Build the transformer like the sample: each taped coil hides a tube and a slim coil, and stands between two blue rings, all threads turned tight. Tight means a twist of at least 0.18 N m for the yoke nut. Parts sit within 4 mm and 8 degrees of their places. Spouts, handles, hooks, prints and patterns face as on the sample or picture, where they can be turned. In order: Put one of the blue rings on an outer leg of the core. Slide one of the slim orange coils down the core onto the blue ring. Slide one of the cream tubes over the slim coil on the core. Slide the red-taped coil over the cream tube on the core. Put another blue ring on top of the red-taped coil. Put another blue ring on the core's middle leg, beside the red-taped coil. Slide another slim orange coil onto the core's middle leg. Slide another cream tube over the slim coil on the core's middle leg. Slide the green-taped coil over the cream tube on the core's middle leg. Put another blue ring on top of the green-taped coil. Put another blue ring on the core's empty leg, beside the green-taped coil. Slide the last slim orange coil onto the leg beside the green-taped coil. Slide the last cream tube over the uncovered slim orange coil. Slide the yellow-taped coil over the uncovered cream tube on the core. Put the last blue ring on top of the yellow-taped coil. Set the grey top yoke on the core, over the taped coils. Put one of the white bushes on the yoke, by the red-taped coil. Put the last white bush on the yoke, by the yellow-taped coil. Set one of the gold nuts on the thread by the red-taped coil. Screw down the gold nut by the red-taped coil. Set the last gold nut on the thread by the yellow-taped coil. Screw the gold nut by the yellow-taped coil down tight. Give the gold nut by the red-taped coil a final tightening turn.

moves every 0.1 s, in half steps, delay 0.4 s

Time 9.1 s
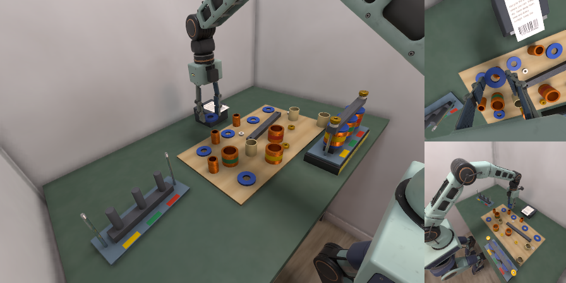C535 R487583415500600500582500558057e539484352

R452460417500514500500
R452460417500514500500
R451460415498514500500
R451462415498514500500
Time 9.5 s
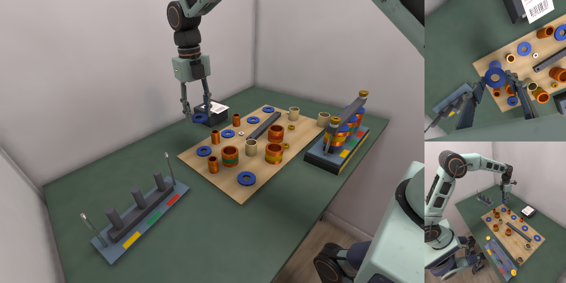C535 R478575399500600500587500549057e537477342

R452460417500514500500
R452462417500514500500
R451468415498514500500
R453480415498514500500
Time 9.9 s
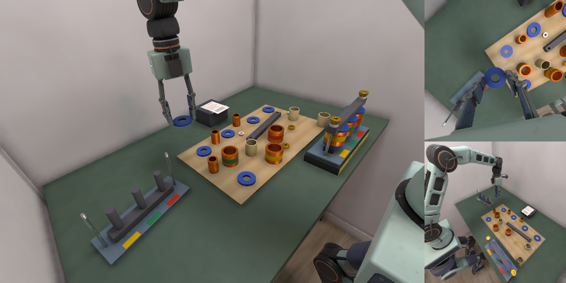C535 R467566380500600500592500540057e535472331

R454514423498512500500
R462552438500510500500
R477582463
R492590485498504502500
